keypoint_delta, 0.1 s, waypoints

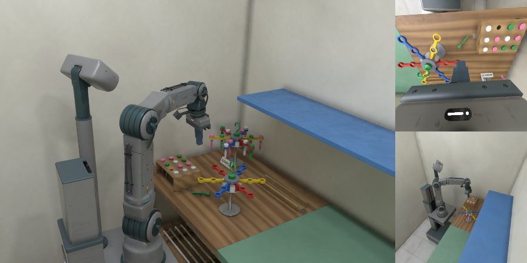R 27 659 1395, 9 99 7, -55 -1 84, 0. Base. Camera 934, 1 40 92, 100 -3 0

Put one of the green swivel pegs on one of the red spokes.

R499520503500501500501501500 B500500500
